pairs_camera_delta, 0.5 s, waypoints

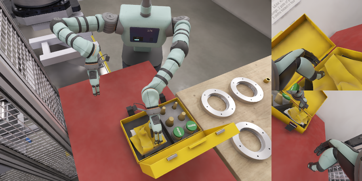R -197 -4 826, -3 59 81, 9 80 -59, 34, tips 13 16 104, 18 62 105, 4 63 105. L 85 222 730, -1 86 51, -34 -48 81, 26, tips 13 -20 104, 17 -59 105, 4 -59 105. Base. Camera 792, 3 -59 -81

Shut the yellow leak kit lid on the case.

R: position x=+0 y=+0 z=+0 grip=+1 thumb thumb_x=+0 thumb_y=-1 thumb_z=+0 middle middle_x=+0 middle_y=+0 middle_z=+0 | L: position x=-1 y=-65 z=+15 rotation rx=+8.6 ry=-3.3 rz=+5.8 grip=-1 thumb thumb_x=+0 thumb_y=+1 thumb_z=+0 index index_x=+0 index_y=+0 index_z=+0 middle middle_x=+0 middle_y=+0 middle_z=-1 | base forward=+0 left=+0 turn_left=+0.0
